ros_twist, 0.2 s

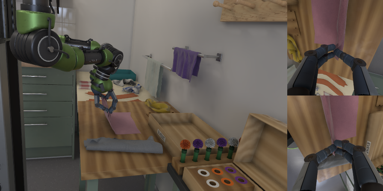R 302 17 103, 32 0 -95, 95 0 32, 0, tips 0 -5 142, 12 6 145, -12 6 145. L 301 216 102, 32 0 -95, -95 0 -32, 0, tips 0 5 143, 12 -8 145, -12 -7 145. Camera 199 -919 455, 25 93 -28, 97 -23 10

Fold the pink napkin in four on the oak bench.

right_twist: {linear: {x: -0.050, y: -0.003, z: -0.043}, angular: {x: 0.02, y: 0.11, z: -0.01}}
right_gripper: {position: 0.000}
right_thumb: {thumb_x: 0.000, thumb_y: 0.000, thumb_z: 0.000}
right_index: {index_x: 0.000, index_y: 0.000, index_z: 0.000}
right_middle: {middle_x: 0.000, middle_y: 0.000, middle_z: 0.000}
left_twist: {linear: {x: -0.049, y: 0.000, z: -0.041}, angular: {x: -0.02, y: 0.06, z: 0.00}}
left_gripper: {position: 0.000}
left_thumb: {thumb_x: 0.000, thumb_y: 0.000, thumb_z: 0.000}
left_index: {index_x: 0.000, index_y: 0.000, index_z: 0.000}
left_middle: {middle_x: 0.000, middle_y: 0.000, middle_z: 0.000}
